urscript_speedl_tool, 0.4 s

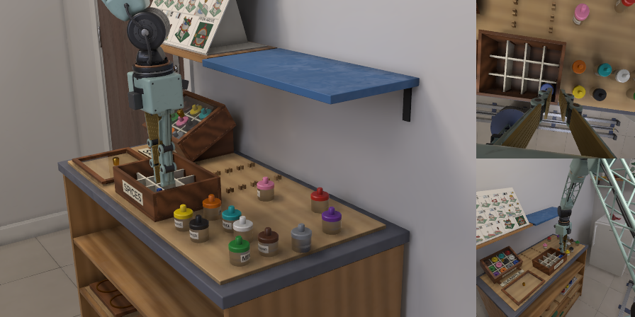R -193 540 1474, 2 100 1, 53 -1 -85, 21. Base. Camera 1480, -1 33 95, 100 4 0

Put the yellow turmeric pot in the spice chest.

speedl(in_tool([0.008, 0.174, 0.037, 0.02, 0.17, 0.00]), a=5)
rq_move(208)
set_base([0.000, 0.000, 0.000])
